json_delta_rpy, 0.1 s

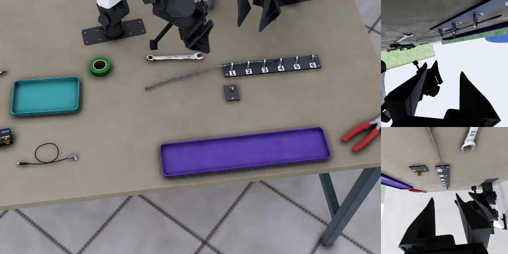R 290 -72 122, 15 76 -63, -99 10 -12, 50. L 245 86 110, 63 -75 -20, 76 55 34, 75. Camera 1228 -395 1244, -51 16 -84, 27 96 1

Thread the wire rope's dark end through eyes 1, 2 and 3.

{"done": true}
